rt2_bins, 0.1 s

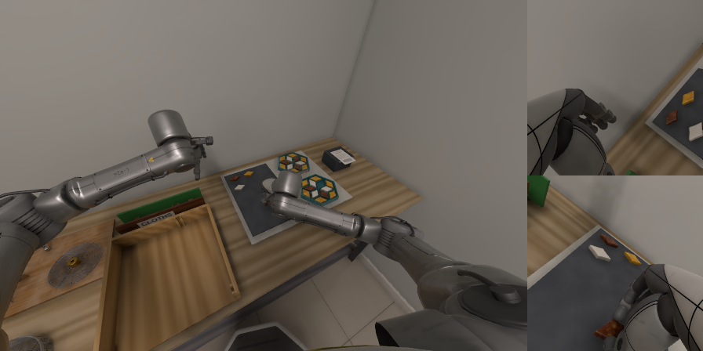R 600 -114 50, 0 0 -100, 96 27 0, 12, tips 16 31 122, 18 70 123, 7 47 75, -10 43 67. L 661 127 239, 0 0 -100, -100 0 0, 104, tips 9 10 133, 25 -112 135, 6 -113 135, -11 -113 131. Camera 137 -14 658, 71 -13 -69, -17 -98 0

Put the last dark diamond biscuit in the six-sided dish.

0 132 113 132 128 128 128 255 128 128 128 128 128 128 128 128 128 128 128 128 128 128 128 128 128 128 0 128 128 128 128 128 128 128 128 128 128 128 128
